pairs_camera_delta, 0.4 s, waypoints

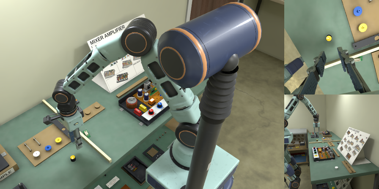R -275 194 1181, -1 73 68, -63 -53 56, 36. Base. Camera 1904, 1 -73 -68

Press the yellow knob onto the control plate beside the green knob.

position x=-26 y=+49 z=+17 rotation rx=-0.2 ry=+0.3 rz=+0.4 | base forward=+0 left=+0 turn_left=+0.0
